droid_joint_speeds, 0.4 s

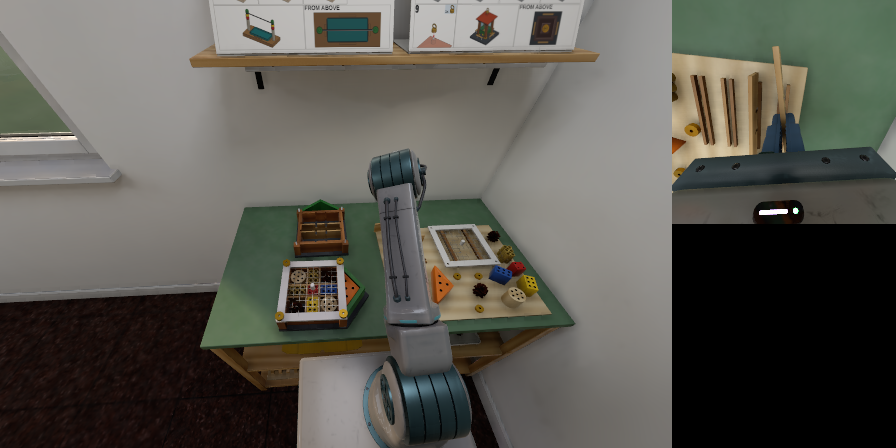R joints -2 56 -27 78 28 53 48, 658 -145 88, 0 1 -100, 98 17 0, 5. Torso joints 559. Base. Camera 4 144 771, 69 -5 -72, -7 -100 0

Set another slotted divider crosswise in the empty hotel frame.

[-0.30, -0.21, 0.22, 0.11, -0.31, -0.02, -0.67, 1.00, -0.001, 0.000, 0.000, 0.000]
